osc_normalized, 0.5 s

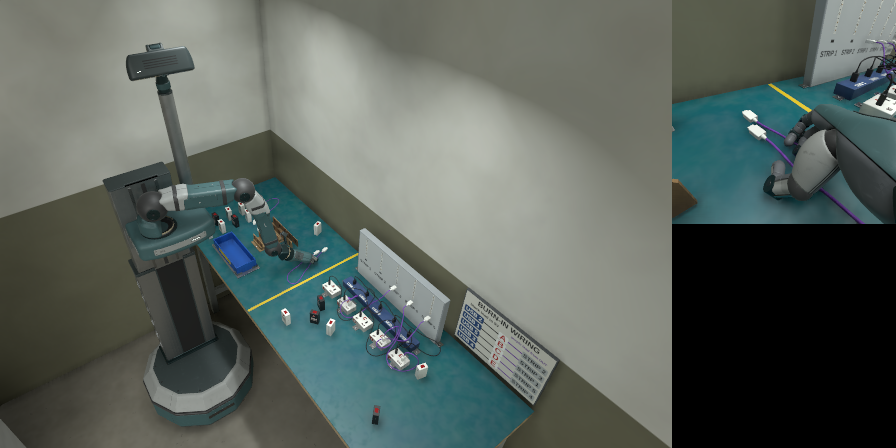R 186 599 -3, -36 48 -80, 81 59 0, 15, tips 18 26 106, 17 68 107, 6 43 75. Base. Camera 1605 -241 1617, -62 44 -65, 57 82 1

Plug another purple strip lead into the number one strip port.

[-0.027, 0.174, -0.003, -0.001, -0.003, 0.019, 0.66, -0.005, -0.006, -0.002, 0.000, 0.000, 0.000, 0.000, 0.000, 0.000, 0.000, 0.000, 0.000]
